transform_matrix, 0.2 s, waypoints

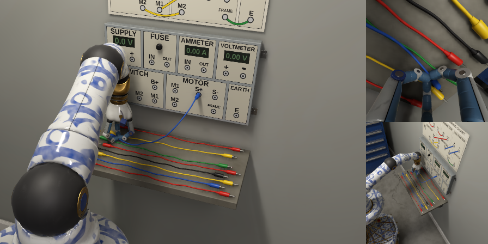R 644 188 817, -3 1 -100, -10 99 2, 0, tips 0 0 130, 10 7 131, -10 6 130. Base. Camera -290 -312 1456, 85 25 -47, 30 -95 5
matrix: -0.995 -0.100 -0.027 0.644 -0.100 0.995 0.013 0.188 0.025 0.016 -1.000 0.817; gripper: 0.000; thumb: 0.000 0.000 0.130; index: 0.010 0.007 0.131; middle: -0.010 0.006 0.130
base: 0.000 0.000 0.000

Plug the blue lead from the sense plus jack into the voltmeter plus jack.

matrix: -0.995 -0.100 -0.029 0.645 -0.100 0.995 0.011 0.189 0.027 0.014 -1.000 0.817; gripper: 0.001; thumb: 0.000 0.004 0.128; index: 0.004 0.003 0.127; middle: -0.006 0.004 0.127
